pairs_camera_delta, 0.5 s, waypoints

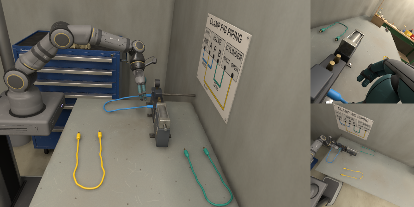R -50 -36 1022, 15 89 42, -4 43 -90, 41, tips 13 13 104, 20 66 105, 5 66 106. Base. Camera 571, 9 -87 -48

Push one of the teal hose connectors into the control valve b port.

position x=-19 y=-14 z=-10 rotation rx=-0.1 ry=+0.0 rz=+0.2 thumb thumb_x=+0 thumb_y=+0 thumb_z=+0 index index_x=+0 index_y=-1 index_z=+0 middle middle_x=+0 middle_y=+0 middle_z=+0 | base forward=+0 left=+0 turn_left=+0.0
